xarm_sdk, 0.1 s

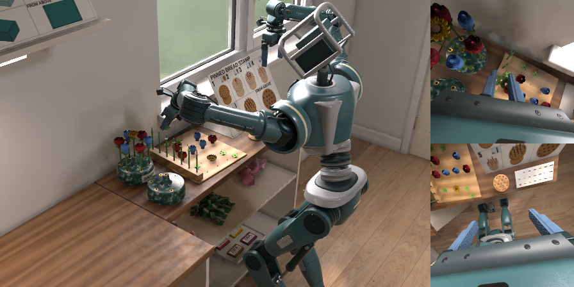R 331 -160 390, 0 0 -100, 0 -100 0, 110. L 551 256 189, 50 7 -87, 16 -99 1, 23. Base. Camera -733 1637 1229, 52 -69 -51, -80 -61 1
right.set_servo_cartesian([331.1, -159.7, 390.4, -179.9, 0.1, 0.0])
right.set_gripper_position(850)
left.set_servo_cartesian([551.1, 256.0, 189.1, 179.4, -30.1, 9.8])
left.set_gripper_position(181)
base.move(0.0, 0.0, 0.0)

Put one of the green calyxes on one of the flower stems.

right.set_servo_cartesian([331.3, -159.4, 390.5, -179.9, 0.1, 0.0])
left.set_servo_cartesian([554.5, 254.8, 182.1, 179.4, -30.1, 9.8])
left.set_gripper_position(3)
base.move(-0.1, 0.1, 0.0)
